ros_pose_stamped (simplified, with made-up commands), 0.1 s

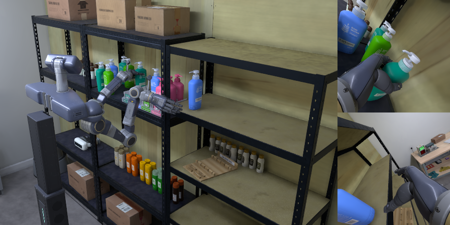R 502 -409 488, 85 -38 -35, -40 -92 3, 96, tips 11 -13 122, 22 112 122, 4 114 125, -14 113 119, -29 106 101. L 836 342 454, 96 -16 -23, -17 -99 0, 52, tips 16 -14 124, 21 -81 125, 4 -81 125, -12 -81 121, -28 -80 109. Base. Camera -736 -1691 1139, 63 68 -37, 74 -68 0
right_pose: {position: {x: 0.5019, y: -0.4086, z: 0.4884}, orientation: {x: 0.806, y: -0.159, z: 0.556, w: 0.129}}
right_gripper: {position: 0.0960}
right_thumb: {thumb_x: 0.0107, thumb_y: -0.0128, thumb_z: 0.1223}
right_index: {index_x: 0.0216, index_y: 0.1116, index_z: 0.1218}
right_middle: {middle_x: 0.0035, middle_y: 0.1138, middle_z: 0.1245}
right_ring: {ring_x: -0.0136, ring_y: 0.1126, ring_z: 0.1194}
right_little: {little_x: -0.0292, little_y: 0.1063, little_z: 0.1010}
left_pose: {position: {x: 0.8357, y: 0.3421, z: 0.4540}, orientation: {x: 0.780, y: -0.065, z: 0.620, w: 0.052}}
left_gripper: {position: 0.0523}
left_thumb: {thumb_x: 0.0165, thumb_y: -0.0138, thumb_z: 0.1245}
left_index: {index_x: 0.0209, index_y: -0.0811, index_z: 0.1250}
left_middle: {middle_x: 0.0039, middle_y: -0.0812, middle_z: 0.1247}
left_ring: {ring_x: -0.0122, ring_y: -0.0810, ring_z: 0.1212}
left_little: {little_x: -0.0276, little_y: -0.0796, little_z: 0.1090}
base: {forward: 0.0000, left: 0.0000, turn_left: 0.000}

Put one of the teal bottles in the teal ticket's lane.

right_pose: {position: {x: 0.5019, y: -0.4085, z: 0.4885}, orientation: {x: 0.806, y: -0.158, z: 0.556, w: 0.130}}
right_thumb: {thumb_x: 0.0106, thumb_y: -0.0129, thumb_z: 0.1228}
right_index: {index_x: 0.0219, index_y: 0.1120, index_z: 0.1212}
right_middle: {middle_x: 0.0035, middle_y: 0.1143, middle_z: 0.1240}
right_ring: {ring_x: -0.0134, ring_y: 0.1122, ring_z: 0.1190}
right_little: {little_x: -0.0295, little_y: 0.1076, little_z: 0.1001}
left_pose: {position: {x: 0.8359, y: 0.3419, z: 0.4566}, orientation: {x: 0.780, y: -0.065, z: 0.621, w: 0.052}}
left_gripper: {position: 0.0373}
left_thumb: {thumb_x: 0.0175, thumb_y: -0.0513, thumb_z: 0.1140}
left_index: {index_x: 0.0204, index_y: -0.0601, index_z: 0.1220}
left_middle: {middle_x: 0.0039, middle_y: -0.0684, middle_z: 0.1227}
left_ring: {ring_x: -0.0120, ring_y: -0.0756, ring_z: 0.1206}
left_little: {little_x: -0.0275, little_y: -0.0784, little_z: 0.1090}
base: {forward: 0.0000, left: 0.0001, turn_left: 0.000}
